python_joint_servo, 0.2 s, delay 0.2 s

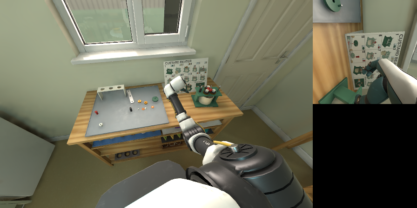R joints 26 19 81 -21 -72 -19, 537 -503 1012, -13 -73 -67, 99 -6 -13, 56, tips 15 11 124, 24 81 125, 6 83 125, -10 41 66, -21 39 60. Torso joints 441. Base. Head -25 48. Camera 64 -38 1542, 60 -28 -74, -42 -91 0
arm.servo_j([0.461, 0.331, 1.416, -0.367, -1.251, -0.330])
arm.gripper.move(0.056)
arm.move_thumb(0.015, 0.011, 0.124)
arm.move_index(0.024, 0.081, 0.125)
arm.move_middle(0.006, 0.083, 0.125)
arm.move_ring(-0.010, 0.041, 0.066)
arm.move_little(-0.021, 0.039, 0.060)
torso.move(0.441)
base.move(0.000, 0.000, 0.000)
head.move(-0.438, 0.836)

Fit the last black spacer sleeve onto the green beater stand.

arm.servo_j([0.498, 0.178, 1.485, -0.258, -1.352, -0.435])
arm.gripper.move(0.031)
arm.move_thumb(0.015, 0.025, 0.124)
arm.move_index(0.024, 0.069, 0.125)
arm.move_middle(0.006, 0.071, 0.125)
